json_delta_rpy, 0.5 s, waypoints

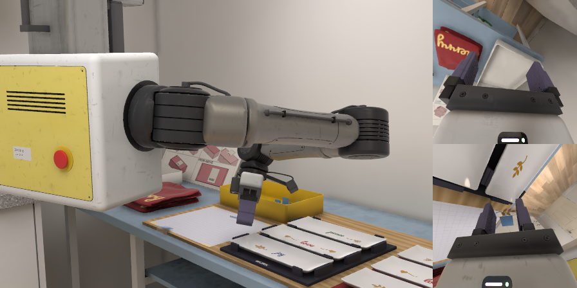R 356 -182 74, -47 -7 -88, -77 -47 44, 40. L 408 450 236, 0 0 -100, 0 100 0, 94. Base. Camera -752 -802 475, 83 53 -17, 53 -85 -1

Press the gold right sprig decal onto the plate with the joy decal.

{"right": {"position": {"x": -47.3, "y": -130.4, "z": -3.5}, "rotation": {"roll": 25.3, "pitch": -3.9, "yaw": 25.5}, "grip": 0.39}, "left": {"position": {"x": -0.5, "y": -0.4, "z": -0.4}, "rotation": {"roll": 0.1, "pitch": 0.0, "yaw": 0.0}}, "base": {"forward": 0.0, "left": 0.1, "turn_left": 0.0}}
